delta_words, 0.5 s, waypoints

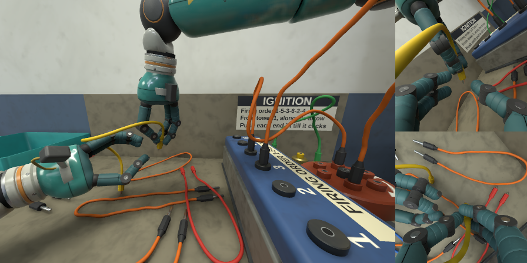R -96 90 308, -15 97 18, 67 -4 74, 0, tips 0 -5 143, 12 5 145, -12 14 147. L -135 113 282, 75 -7 66, 48 74 -47, 26, tips 0 22 146, 12 -21 147, -12 -21 146. Base. Head -4 13. Camera 1073, 0 23 97, 100 0 0

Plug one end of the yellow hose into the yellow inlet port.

Rt500512494i500514505m500479491 L tipaway 0 open 2t500500501i500500501m500499500 B500500500
